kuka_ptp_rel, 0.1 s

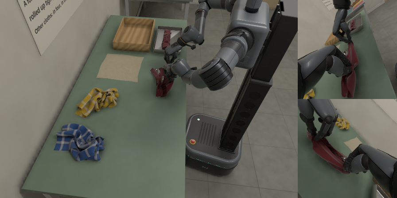R joints 56 53 -90 135 15 -66 80, 412 17 91, 4 3 -100, 86 51 5, 0, tips 16 41 124, 24 49 124, 6 50 125, -14 43 56. L joints 62 100 -111 144 1 -15 63, 367 157 89, 7 -7 -100, -62 78 -10, 0, tips 17 -38 124, 24 -52 125, 6 -48 125, -14 -42 56. Torso joints 665. Base. Camera 164 1127 963, 23 -64 -73, -94 -34 1

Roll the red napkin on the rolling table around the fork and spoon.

R: PTP_REL {A1 0.77, A2 -0.30, A3 0.56, A4 -0.42, A5 1.39, A6 -0.01, A7 -0.38}
R: GRIP(0.4)
L: PTP_REL {A1 4.14, A2 0.19, A3 -3.25, A4 0.28, A5 2.75, A6 -0.35, A7 -1.45}
